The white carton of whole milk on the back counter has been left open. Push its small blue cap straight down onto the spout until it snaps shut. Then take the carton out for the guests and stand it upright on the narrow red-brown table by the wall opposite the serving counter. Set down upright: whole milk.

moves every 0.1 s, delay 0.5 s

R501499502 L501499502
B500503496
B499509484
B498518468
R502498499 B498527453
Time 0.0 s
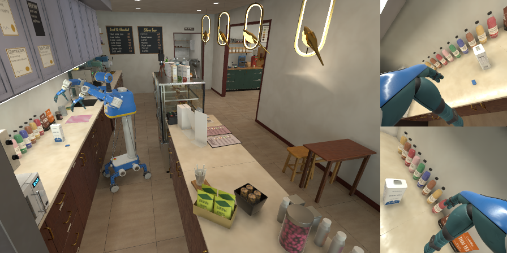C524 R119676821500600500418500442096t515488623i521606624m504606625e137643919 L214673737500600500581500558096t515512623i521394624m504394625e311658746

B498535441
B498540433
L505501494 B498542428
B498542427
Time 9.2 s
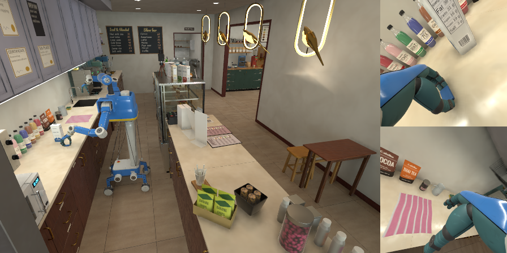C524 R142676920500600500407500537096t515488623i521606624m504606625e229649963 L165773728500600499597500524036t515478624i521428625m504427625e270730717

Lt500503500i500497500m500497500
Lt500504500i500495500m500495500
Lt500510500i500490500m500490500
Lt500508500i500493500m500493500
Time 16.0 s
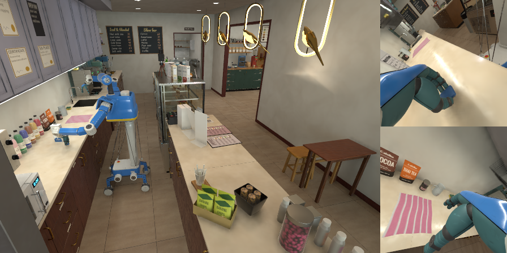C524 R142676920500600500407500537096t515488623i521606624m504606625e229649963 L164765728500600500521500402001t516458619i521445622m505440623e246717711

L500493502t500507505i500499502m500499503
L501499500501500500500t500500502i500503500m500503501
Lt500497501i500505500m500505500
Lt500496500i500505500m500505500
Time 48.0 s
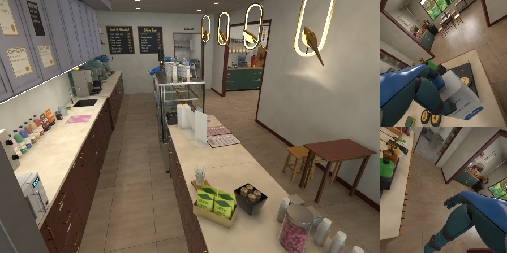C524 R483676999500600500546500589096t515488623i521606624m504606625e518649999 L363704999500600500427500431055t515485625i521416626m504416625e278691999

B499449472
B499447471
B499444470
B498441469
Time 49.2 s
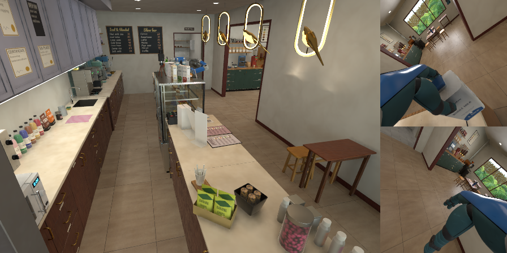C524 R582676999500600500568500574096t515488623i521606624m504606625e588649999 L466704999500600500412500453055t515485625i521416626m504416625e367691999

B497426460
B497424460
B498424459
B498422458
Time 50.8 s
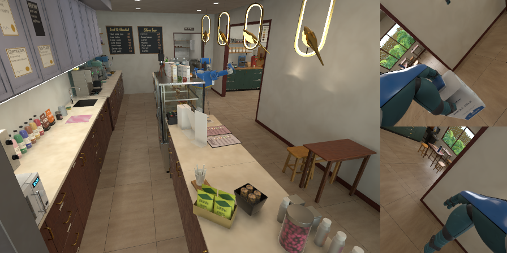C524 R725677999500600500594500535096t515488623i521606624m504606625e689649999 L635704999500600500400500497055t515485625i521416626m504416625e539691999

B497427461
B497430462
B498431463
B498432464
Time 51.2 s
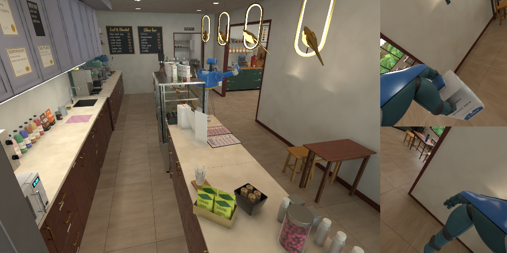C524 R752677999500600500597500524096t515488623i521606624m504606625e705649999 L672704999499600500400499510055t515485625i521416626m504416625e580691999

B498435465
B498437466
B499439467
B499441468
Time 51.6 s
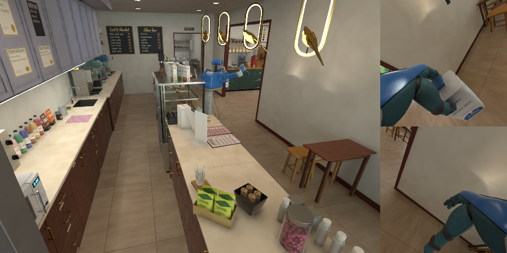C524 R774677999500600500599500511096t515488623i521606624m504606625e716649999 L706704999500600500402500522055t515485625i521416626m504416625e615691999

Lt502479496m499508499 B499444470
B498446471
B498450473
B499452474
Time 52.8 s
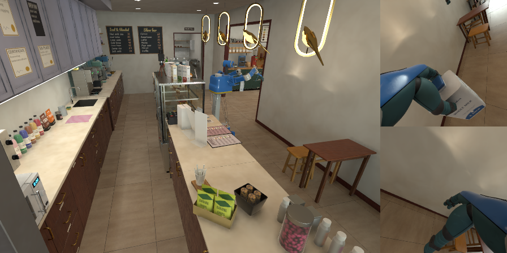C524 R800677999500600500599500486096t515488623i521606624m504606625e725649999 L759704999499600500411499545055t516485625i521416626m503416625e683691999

B500481490
B500484491
B500488493
B500491495
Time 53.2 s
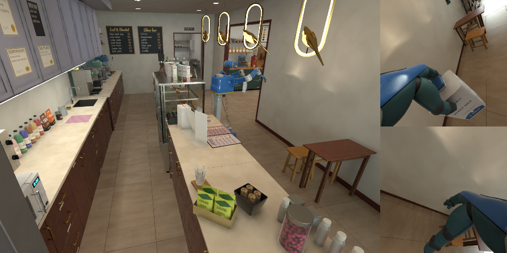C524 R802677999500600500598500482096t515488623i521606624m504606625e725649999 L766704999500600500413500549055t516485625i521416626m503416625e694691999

hold
hold
hold
hold
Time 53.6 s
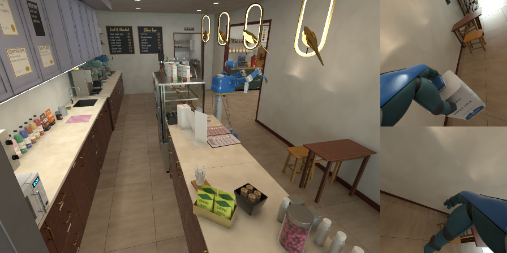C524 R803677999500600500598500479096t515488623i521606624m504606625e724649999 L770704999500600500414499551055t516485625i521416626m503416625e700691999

hold
Lt499479496i500513499m501507499
hold
hold
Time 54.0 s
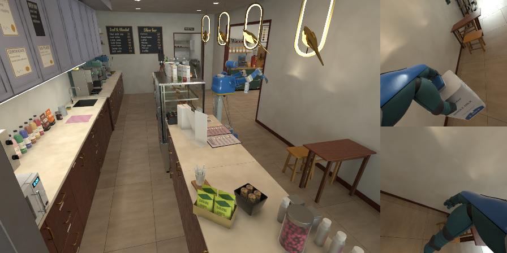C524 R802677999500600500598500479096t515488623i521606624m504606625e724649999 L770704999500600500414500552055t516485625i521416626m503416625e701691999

hold
hold
hold
hold
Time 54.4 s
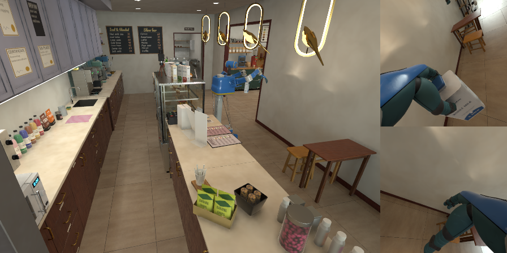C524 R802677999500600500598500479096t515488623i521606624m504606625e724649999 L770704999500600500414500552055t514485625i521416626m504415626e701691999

B501497499
B502494498
Lt502479496m500508498 B504490496
B505486494
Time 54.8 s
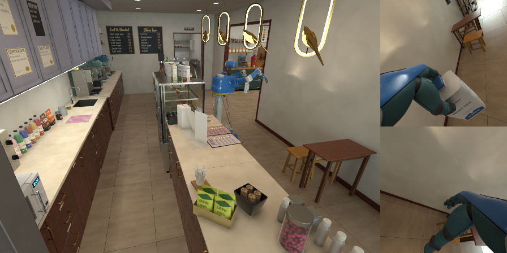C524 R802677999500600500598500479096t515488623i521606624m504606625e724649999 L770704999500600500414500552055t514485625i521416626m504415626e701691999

B506482493
B507478492
B509474491
B510471489
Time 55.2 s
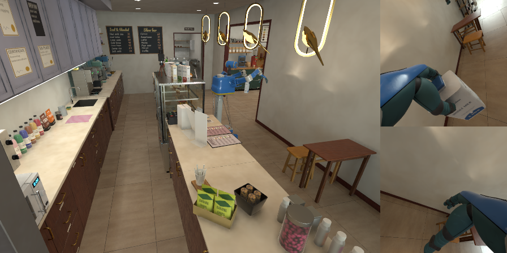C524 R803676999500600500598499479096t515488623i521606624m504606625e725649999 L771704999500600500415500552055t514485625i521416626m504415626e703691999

B511468488
B512465486
B513462485
B514458484
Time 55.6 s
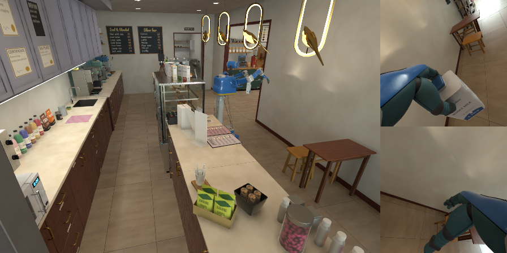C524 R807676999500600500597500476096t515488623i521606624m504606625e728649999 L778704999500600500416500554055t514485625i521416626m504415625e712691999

B515455483
B516452482
B517449480
B518445479
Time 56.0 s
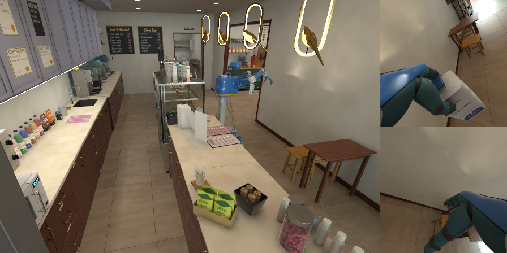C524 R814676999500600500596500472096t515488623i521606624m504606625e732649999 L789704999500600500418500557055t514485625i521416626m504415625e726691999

B519444479
Lt503479496m500508499 B519442478
B520439476
B521437476
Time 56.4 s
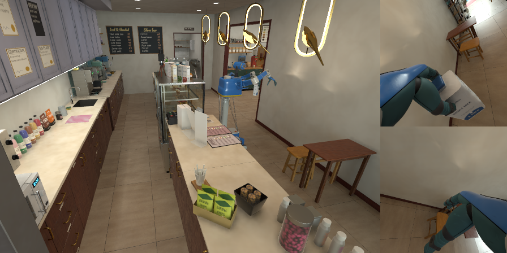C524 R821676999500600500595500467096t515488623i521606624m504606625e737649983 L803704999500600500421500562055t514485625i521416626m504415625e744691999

B522434475
B522432474
B522430473
B522431474
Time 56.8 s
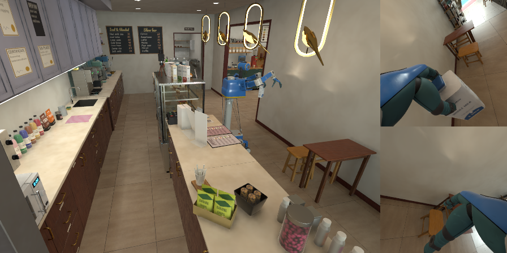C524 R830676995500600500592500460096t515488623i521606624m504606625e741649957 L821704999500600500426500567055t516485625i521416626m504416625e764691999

B523428473
B524428472
B524426472
B524426472
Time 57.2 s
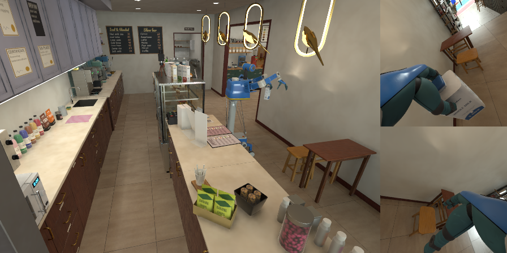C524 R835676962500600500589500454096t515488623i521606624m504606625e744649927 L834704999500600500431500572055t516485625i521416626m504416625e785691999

B523427472
Lt500479496 B524427471
B524426472
B524425472
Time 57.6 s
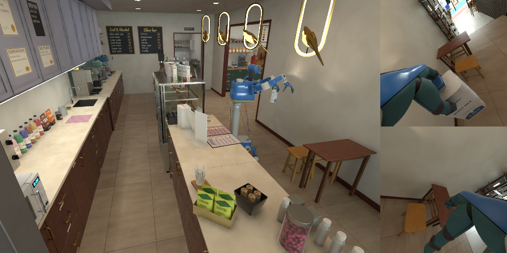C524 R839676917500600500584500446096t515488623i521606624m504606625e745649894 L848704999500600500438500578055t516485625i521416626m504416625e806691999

B524425472
B524427472
B524428472
B523429473
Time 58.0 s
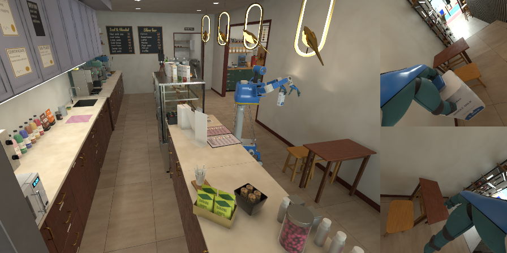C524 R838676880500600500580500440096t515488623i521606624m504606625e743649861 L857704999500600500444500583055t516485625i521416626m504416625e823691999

B523429473
B522431473
B522433474
B522433475
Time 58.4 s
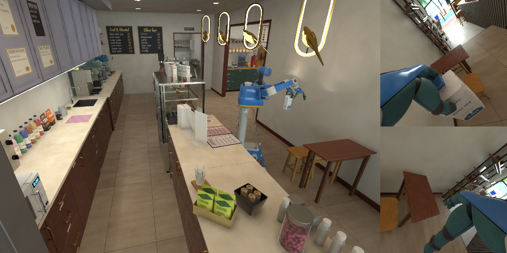C524 R834677834500600500574500433096t515488623i521606624m504606625e738649828 L864704951500600500452499588055t515485625i521416626m504415625e837691999

B521435475
B520437476
B520441477
B519443478
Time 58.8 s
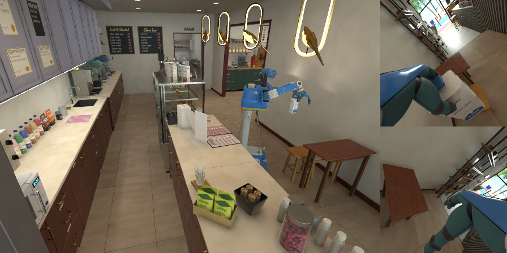C524 R828677801500600500570500428096t515488623i521606624m504606625e731649798 L866704915500600500458500591055t515485625i521416626m504415625e848691999

B518445479
B517447480
B517450481
B516453482
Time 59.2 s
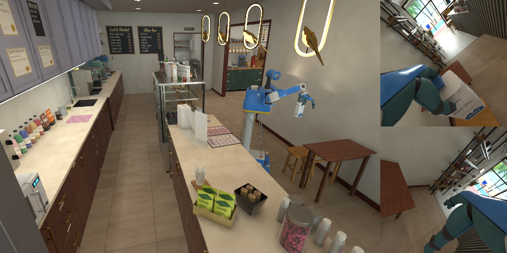C524 R818677762500600500564500423096t515488623i521606624m504606625e723649771 L865704873500600501465499594055t515485625i521416626m504415625e854691976

B515456483
B514459484
B512463486
B511466487
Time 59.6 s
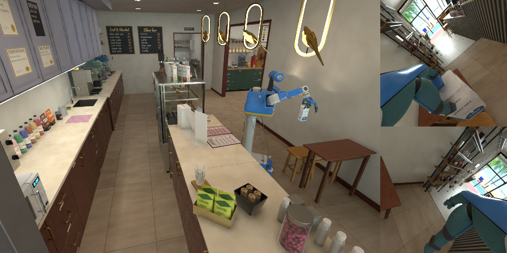C524 R810677735500600500559500419096t515488623i521606624m504606625e714649748 L862704843500600500471500596055t515485625i521416626m504415625e857691945

B510469488
B510473489
B508477491
B507480493
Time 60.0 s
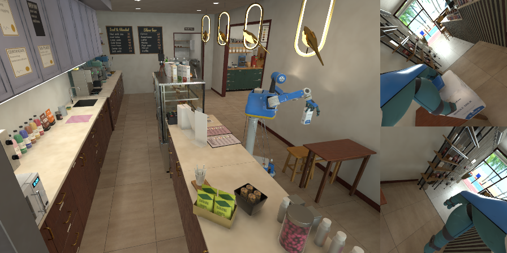C524 R802677716500600500556500417096t515488623i521606624m504606625e707649731 L860704822500600501474499597055t515485625i521416626m504415625e859691921

B506483494
B504487495
B503492497
B502496498
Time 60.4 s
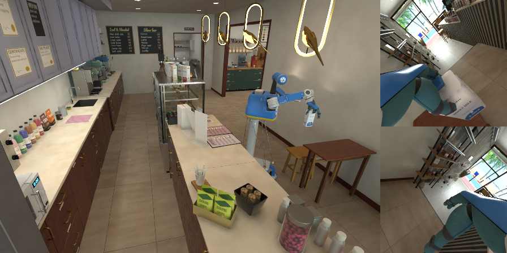C524 R796677701500600500553500415096t515488623i521606624m504606625e701649720 L857704805500600501478499598055t515485625i521416626m504415625e859691905

hold
hold
hold
hold
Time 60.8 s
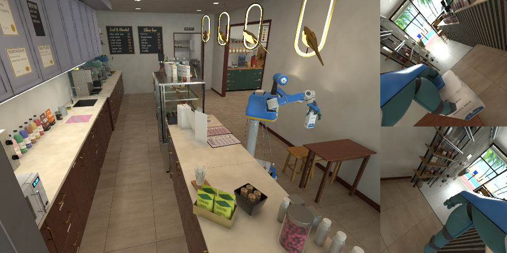C524 R793677695500600500552500414096t515488623i521606624m504606625e698649714 L855704798500600501479499598055t515485625i521416626m504415625e859691897

hold
hold
L502500500
L508506500
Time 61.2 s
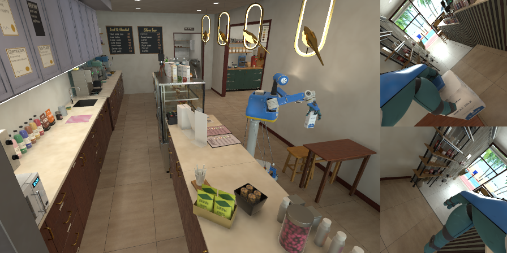C524 R793676696500600500552500414096t515488623i521606624m504606625e698649714 L856704799500600500479500598055t515485625i521416626m504415625e859691897

L518516500
L526525499
L532533497
L535536496
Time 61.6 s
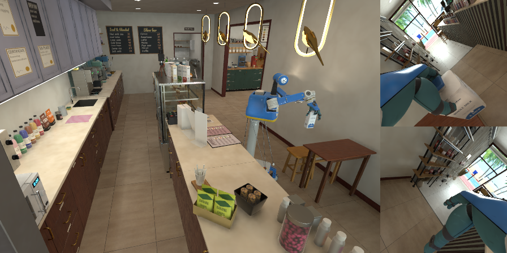C524 R793677695500600500552500414096t515488623i521606624m504606625e698649714 L856705798500600500479500598055t515485625i521416626m504415625e859692897

L537537496
L537537496
L536537496
L536537496
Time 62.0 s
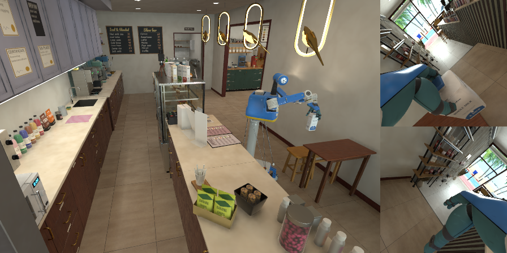C524 R793677696500600500552500414096t515488623i521606624m504606625e698649714 L868718797499600500479499598055t515485625i521416626m504415625e858697898

L536537496
L535536495
L534536496
L531535496
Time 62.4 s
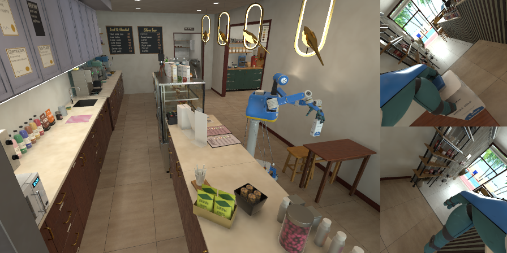C524 R793677696500600500552500414096t515488623i521606624m504606625e698649714 L882734795499600501479499598055t515485625i521416626m504415625e856705896

L526533497
L521531497
L515527498
L510523498
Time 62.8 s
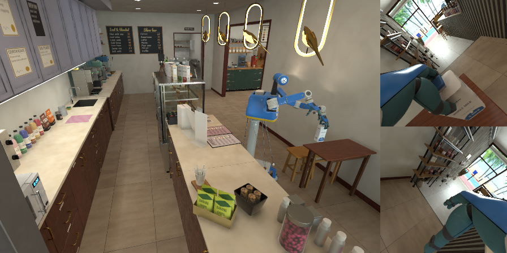C524 R793677696500600500552500414096t515488623i521606624m504606625e698649714 L898752793499600501479499598055t515485625i521416626m504415625e855711889

L506517499
L503512500
L500507501
L498504501
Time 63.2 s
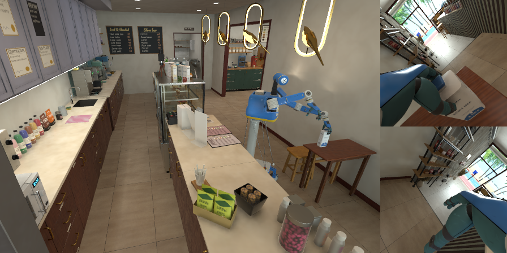C524 R793677696500600500552500414096t515488623i521606624m504606625e698649714 L908768792499600501479499598055t515485625i521416626m504415625e854715880

L498501501
R498498502 L497501501
hold
hold
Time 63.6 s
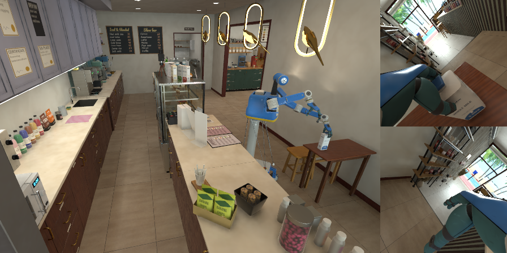C524 R793677695500600500552500414096t515488623i521606624m504606625e698649714 L910776791500600500479500598055t515485625i521416626m504415625e852717876

hold
L497502501
hold
L497504501t501489499i500507500m500504500
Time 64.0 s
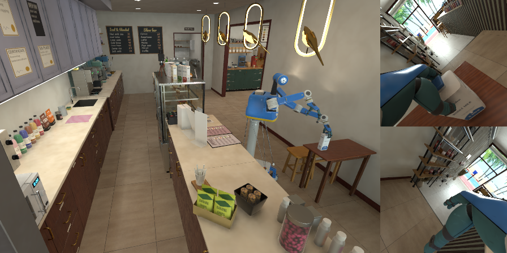C524 R793676696500600500552500414096t515488623i521606624m504606625e698649714 L910776791500600500479500598055t514485624i521416626m504415625e852717875

Lt501500500i500499500m500500501
L496503500t500502500i500498500m500498500
L496502500t501503500i500495500m500496500
L497498501t502511500i500489500m500489499
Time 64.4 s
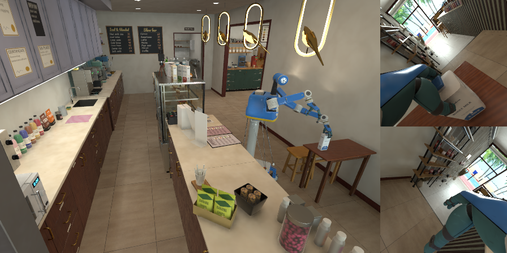C524 R793676696500600500552500414096t515488623i521606624m504606625e698649714 L911776791501600500479500598055t513486624i521416626m504416625e852717875

L498492501t503517500i500488500m500488500
L499484502i500493500m500492500
L499474502t501507500
L498466503t500499500e508486508
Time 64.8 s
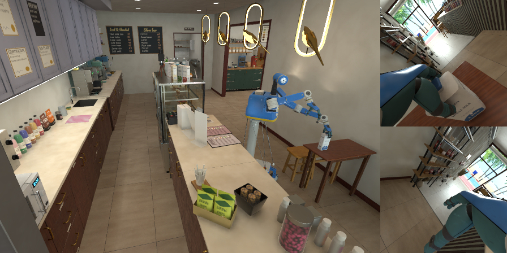C524 R793676696500600500552500414096t515488623i521606624m504606625e698649714 L910777791500600500479500598061t513490624i521414626m504414626e852718875

L497460503e508484510
L491460506e507485515
L482462510
L472465516
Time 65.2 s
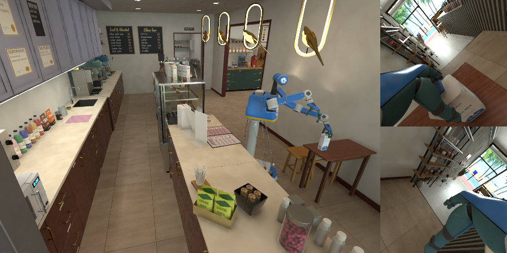C524 R793676696500600500552500414096t515488623i521606624m504606625e698649714 L910771791500600500479500598088t515506624i521403626m504403626e853716877

L464469521
L461473523
L463476522
L469480518
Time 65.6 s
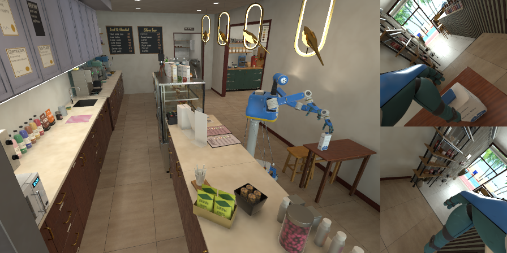C524 R793676696500600500552500414096t515488623i521606624m504606625e698649714 L906756793500600500479500598085t515503625i521403626m504403626e856710884

L479486512
L488492507
hold
hold
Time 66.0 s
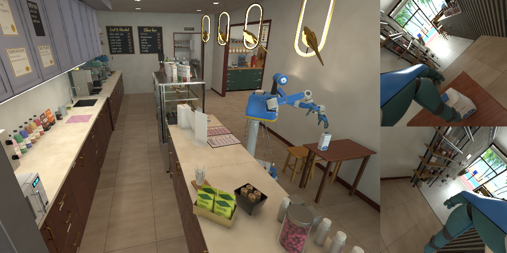C524 R793676696500600500552500414096t515488623i521606624m504606625e698649714 L890743802501600500479500598085t515503625i521403626m504403626e854708899

hold
hold
hold
hold
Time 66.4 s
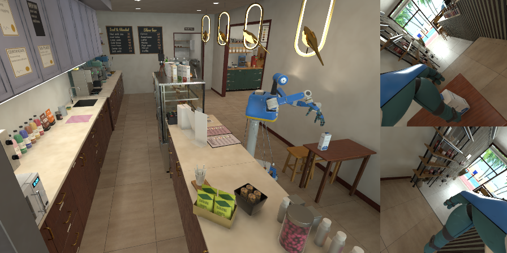C524 R793676696500600500552500414096t515488623i521606624m504606625e698649714 L885741804500600500479500598085t515503625i521403626m504403626e853707904

hold
hold
hold
hold
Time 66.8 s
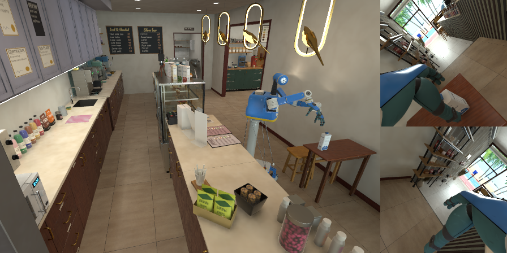C524 R793676696500600500552500414096t515488623i521606624m504606625e698649714 L886741804500600500479500598085t515503625i521403626m504403626e853707904

hold
hold
hold
hold
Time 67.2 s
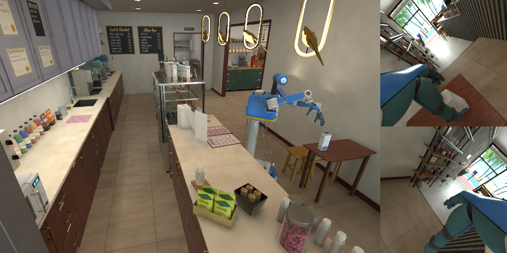C524 R793676696500600500552500414096t515488623i521606624m504606625e698649714 L886741804500600500479500598085t515503625i521403626m504403626e853707904

hold
hold
hold
hold
